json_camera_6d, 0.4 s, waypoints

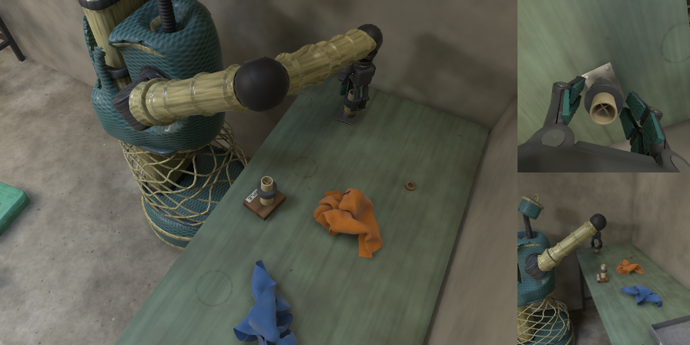R 319 -252 1323, 1 59 81, -32 -76 56, 70. Base. Camera 1003, -1 -59 -81
{"arm": {"position": [0.319, -0.252, 1.323], "rotation": [-0.946, 0.269, -0.182, -0.325, -0.763, 0.558], "gripper": 0.070}, "base": [0.000, 0.000, 0.000]}

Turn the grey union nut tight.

{"arm": {"position": [0.319, -0.252, 1.323], "rotation": [-0.340, 0.765, -0.547, -0.940, -0.270, 0.206], "gripper": 0.070}, "base": [0.000, 0.000, 0.000]}
